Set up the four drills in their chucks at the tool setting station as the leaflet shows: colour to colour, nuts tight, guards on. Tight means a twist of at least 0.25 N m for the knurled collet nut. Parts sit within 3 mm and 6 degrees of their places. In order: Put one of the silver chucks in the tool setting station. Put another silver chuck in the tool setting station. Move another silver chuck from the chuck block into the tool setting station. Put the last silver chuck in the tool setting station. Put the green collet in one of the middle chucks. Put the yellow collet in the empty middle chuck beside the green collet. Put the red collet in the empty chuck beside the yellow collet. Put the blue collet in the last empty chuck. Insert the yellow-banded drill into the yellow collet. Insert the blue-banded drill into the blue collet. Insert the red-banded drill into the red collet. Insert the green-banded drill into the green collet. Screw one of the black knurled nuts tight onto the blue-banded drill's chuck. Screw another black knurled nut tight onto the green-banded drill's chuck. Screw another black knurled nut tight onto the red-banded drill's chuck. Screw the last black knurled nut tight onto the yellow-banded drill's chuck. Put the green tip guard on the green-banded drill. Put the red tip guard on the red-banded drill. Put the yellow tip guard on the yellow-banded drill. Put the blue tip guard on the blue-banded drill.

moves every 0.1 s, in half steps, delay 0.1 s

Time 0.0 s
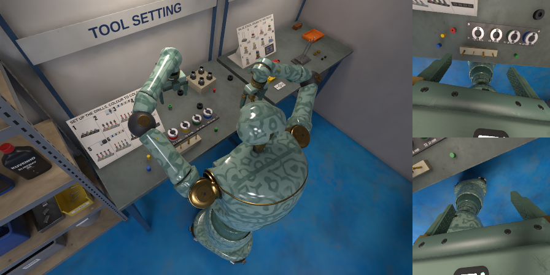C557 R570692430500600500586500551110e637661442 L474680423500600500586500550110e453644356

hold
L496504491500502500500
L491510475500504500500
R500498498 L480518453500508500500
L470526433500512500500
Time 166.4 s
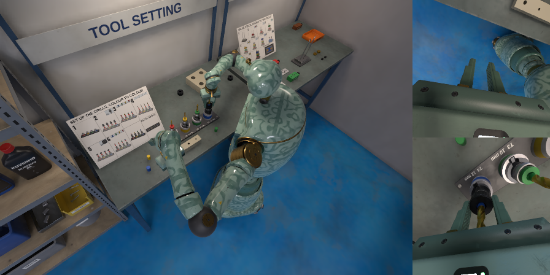C557 R520738466499600500402499480041e557696527 L475709346500600500573500569024e507673283

R504498499500560500514
R502498500500532498511
hold
R500500500500500500500
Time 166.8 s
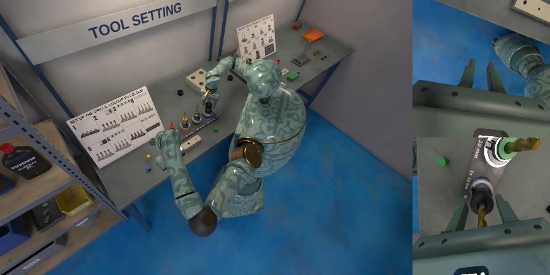C557 R521738466500600500405500530052e557699526 L476709346500600500573500569024e507673283

hold
hold
R502498500500450500500
R500498500500400500500
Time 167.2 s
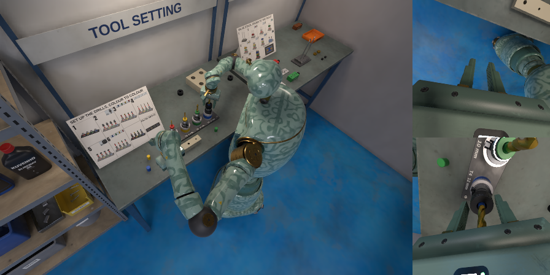C557 R521738466500600500403500525052e557700526 L475709346500600500573500569024e507673283

R500498500500384500500
R502500500500384500500
R502500500500386500500
R500498500500384500500
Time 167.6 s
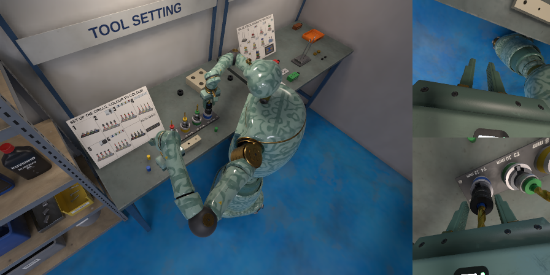C557 R521738466500600500419500442052e557693527 L475709346500600500573500569024e507673283

R500498500500384500500
R500498500500384500500
R500498500500384500500
R500500500500384502500
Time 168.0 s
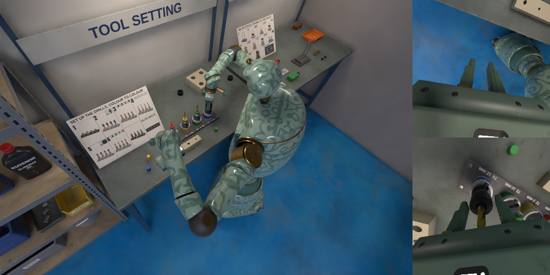C557 R521738466500600500494500400052e557686528 L475709346500600500573500569024e507673283

R502500500500384502500
R502498502502384500500
R500498502502386500500
R500498500500384500500
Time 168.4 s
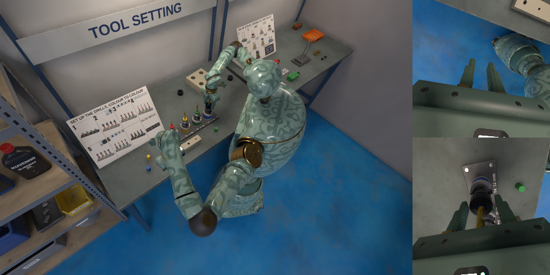C557 R521738466499600500574501433052e557680528 L475709346500600500573500569024e507673283

R500498500500384498500
R500498500502384500500
R502500500502384500500
R502500500500384498500
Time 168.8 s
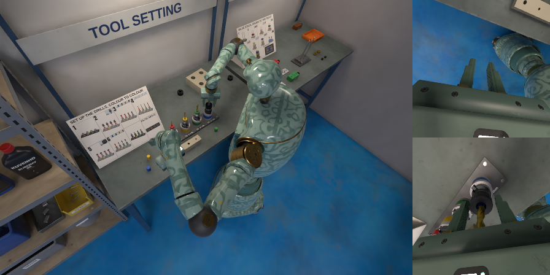C557 R521738466499600500599501515052e557675528 L475709346500600500573500569024e507673283

R500498500500384498500
R500498500500384500500
R500498500502384500500
R502500500502388500500
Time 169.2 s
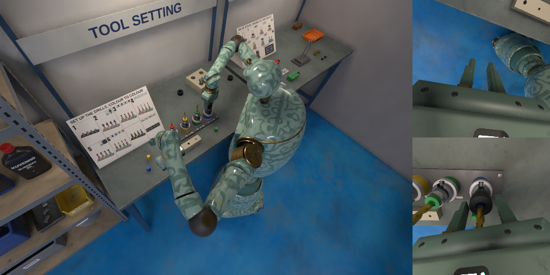C557 R521738466500600500550500586052e557670527 L475709346500600500573500569024e507673283

R500500500500412500500
R502498500500440500500
R502498502500468500500
R500500500500490500460
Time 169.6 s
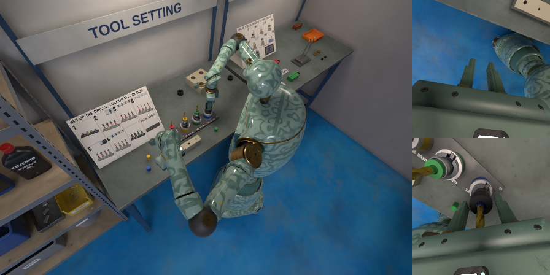C557 R521738466499600500493500600052e557667526 L475709346500600500573500569024e507673283

R500500500500500500460
R500498500500502500460
R500498500500500500490
R500498500500500500490
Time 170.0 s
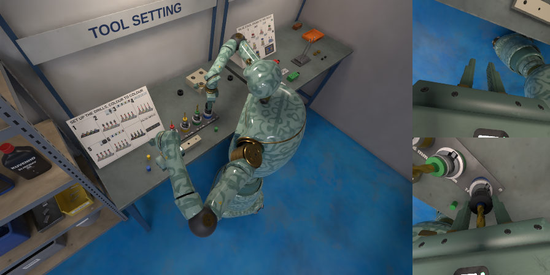C557 R521738466500600500492500600041e557667526 L475709346500600500573500569024e507673283

R500498500500500500490
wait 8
R500498500500550500500
R500500500500600500500
R500500500500616500500
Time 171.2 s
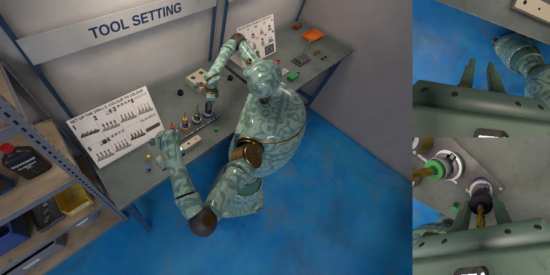C557 R520738466500600500507500600041e557667526 L475709346500600500573500569024e507673283

R500498500498616500500
R500498500498616502500
R502500500498616502500
R502500500498616502500
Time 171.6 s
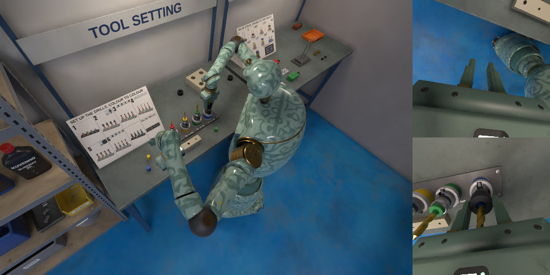C557 R520738466500600500582500558041e557672527 L475709346500600500573500569024e507673283

R500500500498616502500
R500500500498616500500
R500500500498616500500
R502500500500616502500
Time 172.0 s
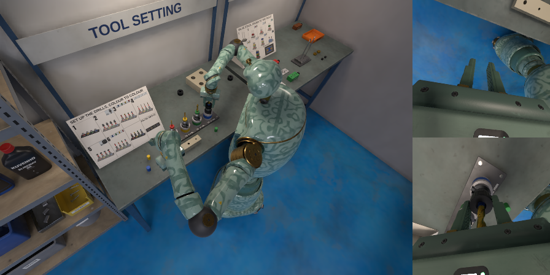C557 R520738466500600500596500473041e557677528 L475709346500600500573500569024e507673283

R502500500500616502500
R502500500500616502500
R502500500498616502500
R502500500500616500500
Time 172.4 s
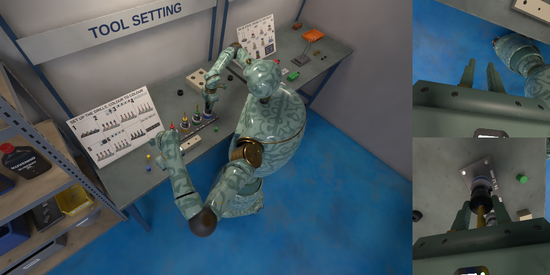C557 R520738466499600500539501408041e557683528 L475709346500600500573500569024e507673283

R502500500500616500500
R502500500500616500500
R502500500498616500500
R502500500498616500500
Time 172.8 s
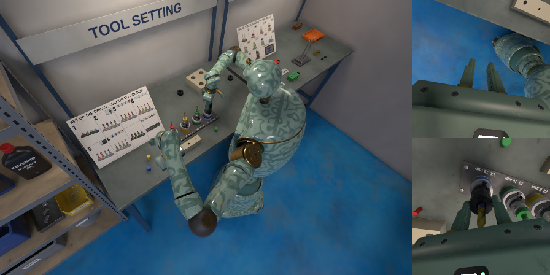C557 R520738466499600500453500411041e557689528 L475709346500600500573500569024e507673283

R502500500500616500500
R502500498500616500500
R504500497500612500500
R504500497498588500500
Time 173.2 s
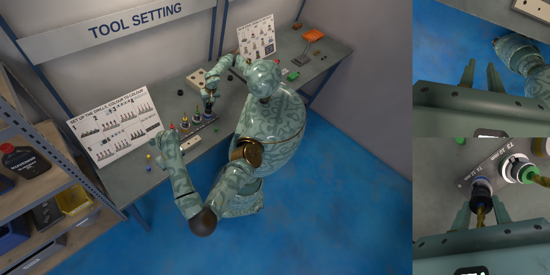C557 R520738466499600501402499481041e557695527 L475709346500600500573500569024e507673283

R502500498498560498514
R502500500500532498511
hold
R500498500
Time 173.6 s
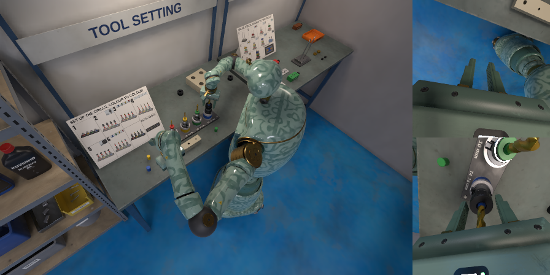C557 R521738466500600500404500530052e557699526 L475709346500600500573500569024e507673283

hold
hold
hold
R500500500500456502500
R500500500500410502500
